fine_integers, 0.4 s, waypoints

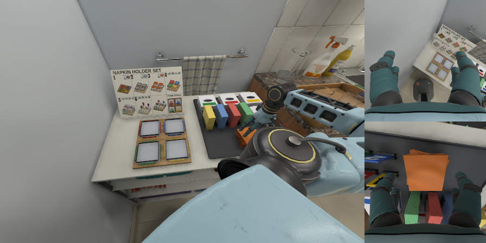R 149 -576 112, 0 0 -100, 46 89 0, 112, tips 19 -66 131, 19 66 131, -19 66 131, -19 -66 131. L 445 30 709, 64 -7 -77, -4 -100 6, 112, tips 19 66 131, 19 -66 131, -19 -66 131, -19 66 131. Base. Head -41 49. Camera 110 -54 600, 49 -43 -75, -66 -75 0
14869,-57626,11170,-7473,-30480,-12,11170,1860,-6597,13076,1857,6567,13070,-1857,6562,13072,-1857,-6552,13095,44485,2969,70881,28942,-222,10407,11170,1857,6610,13104,1857,-6609,13104,-1857,-6610,13103,-1857,6613,13102,0,0,0,-7213,8502

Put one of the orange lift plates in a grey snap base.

15035,-57654,6756,-7502,-30581,-41,11170,1859,-6594,13079,1857,6575,13063,-1857,6571,13065,-1857,-6488,13116,44447,2974,70903,28936,-222,10414,11170,1857,6610,13105,1857,-6610,13103,-1857,-6610,13103,-1857,6613,13102,20,7,6,-7208,8501
